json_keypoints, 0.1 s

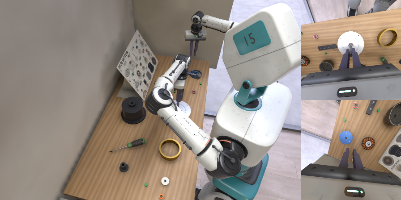R 523 -498 162, 0 0 -100, 84 55 0, 16. L 397 -88 168, 0 0 -100, -35 94 0, 11. Base. Camera 54 625 1052, 40 -52 -75, -82 -57 -4
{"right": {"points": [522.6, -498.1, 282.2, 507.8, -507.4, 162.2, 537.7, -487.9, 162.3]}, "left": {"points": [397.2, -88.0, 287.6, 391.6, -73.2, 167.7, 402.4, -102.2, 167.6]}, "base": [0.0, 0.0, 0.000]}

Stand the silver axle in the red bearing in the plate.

{"right": {"points": [522.3, -497.9, 282.5, 507.5, -507.3, 162.4, 537.4, -487.8, 162.5]}, "left": {"points": [397.2, -88.0, 279.0, 393.4, -78.3, 159.0, 400.6, -97.5, 159.0]}, "base": [-0.1, 0.0, 0.000]}
